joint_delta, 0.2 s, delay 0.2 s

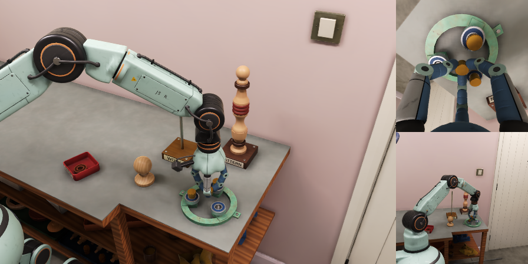R joints 58 47 70 11 57 -83, 308 -528 786, 0 0 -100, 94 34 0, 17, tips 0 -16 146, 14 8 146, -15 9 146. Torso joints 159. Base. Camera -357 -837 1496, 73 37 -57, 44 -90 -2

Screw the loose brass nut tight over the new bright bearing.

R505498491497512327485t500520489i474486482m525485483 B500500500
